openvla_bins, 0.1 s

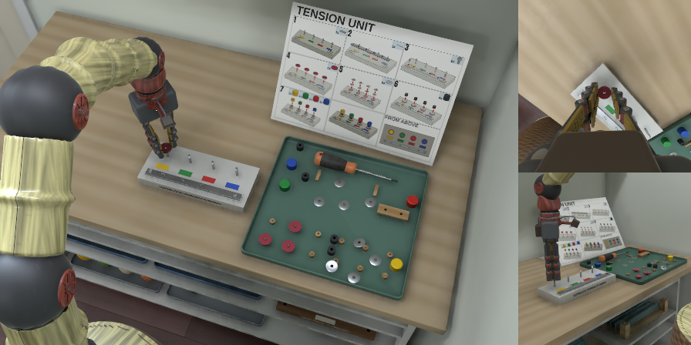R -223 -69 1354, 2 56 83, 86 -44 28, 26. Camera 1153, -3 -56 -83

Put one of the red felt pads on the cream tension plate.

128 129 130 128 128 128 40
